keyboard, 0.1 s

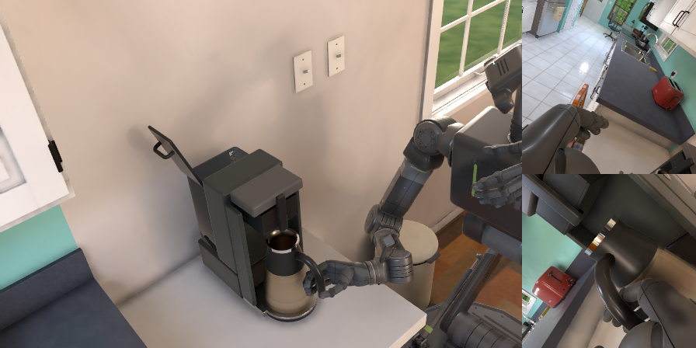R 38 970 837, -68 1 -73, -73 0 68, 31, tips 16 29 122, 21 74 125, 4 76 124, -12 76 121, -28 78 109. L 366 616 803, -80 43 42, 43 -8 90, 96, tips 15 12 123, 21 -106 124, 4 -106 125, -13 -107 122, -28 -104 102. Camera 1115, -6 59 81, 99 10 0

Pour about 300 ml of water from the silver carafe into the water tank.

R> a3 s2 z10 thumb -1 -8 1 index 0 4 1 middle 0 3 1 ring 0 2 0 little 0 2 0
